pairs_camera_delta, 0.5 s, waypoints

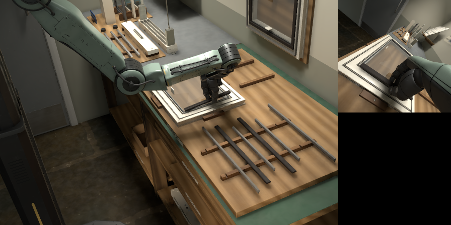R 169 -62 1626, 14 80 58, -39 -49 78, 11, tips 19 40 149, 30 71 150, 8 71 150, -14 52 68. Base. Camera 979, -10 -81 -57

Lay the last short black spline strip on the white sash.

position x=-2 y=+1 z=+3 rotation rx=+0.0 ry=-1.6 rz=-0.2 grip=-11 thumb thumb_x=+1 thumb_y=+14 thumb_z=-4 index index_x=-1 index_y=-7 index_z=-2 middle middle_x=+0 middle_y=-6 middle_z=-3 ring ring_x=+0 ring_y=+0 ring_z=+0 | base forward=+0 left=+0 turn_left=+0.0
